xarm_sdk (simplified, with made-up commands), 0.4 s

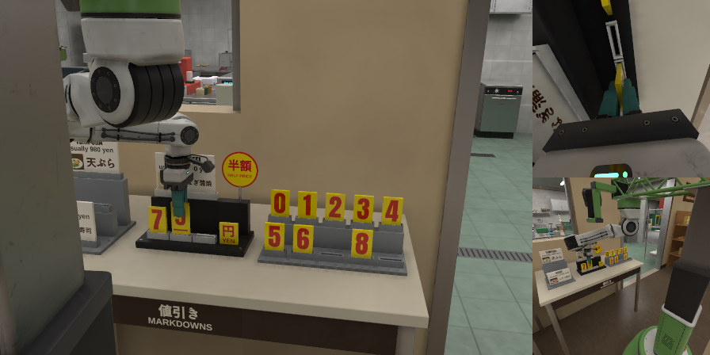R 803 68 104, 0 0 -100, -99 11 0, 11. Base. Camera -403 -253 575, 95 7 -29, 8 -100 1
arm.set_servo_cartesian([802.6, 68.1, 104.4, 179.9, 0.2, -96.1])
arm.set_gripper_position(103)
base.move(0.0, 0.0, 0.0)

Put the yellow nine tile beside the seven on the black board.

arm.set_servo_cartesian([802.3, 67.4, 87.4, 180.1, 0.1, -96.0])
arm.set_gripper_position(3)
base.move(-0.1, 0.0, 0.0)
